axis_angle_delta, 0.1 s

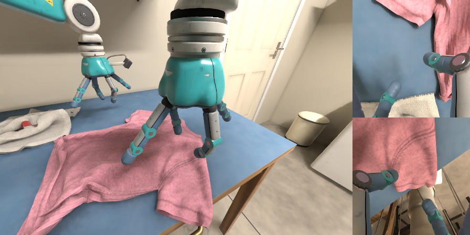R 318 -8 118, 1 1 -100, -83 -56 -1, 45, tips 0 -29 123, 96 0 108, 0 29 123, -96 0 109. L 534 259 99, -1 0 -100, -44 -90 0, 42, tips 0 28 123, 96 0 108, 0 -28 123, -96 0 108. Base. Head 3 32. Camera 166 4 254, 85 4 -52, 5 -100 0

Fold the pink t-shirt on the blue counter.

right position: 0.0 0.1 0.0; rotation: -0.96 0.27 0.03 0.1; gripper: 4.4; thumb: 0.0 0.0 0.0; index: -0.1 0.0 0.0; middle: 0.0 0.0 0.0; ring: 0.0 0.0 0.0
left position: 0.0 0.0 0.0; rotation: -0.83 -0.28 -0.48 0.1; gripper: 4.2; thumb: 0.0 0.0 0.0; index: -0.1 0.0 0.1; middle: 0.0 -0.1 0.0; ring: 0.0 0.0 0.0
base: 0.3 0.3 -4.2
head: -0.1 0.0
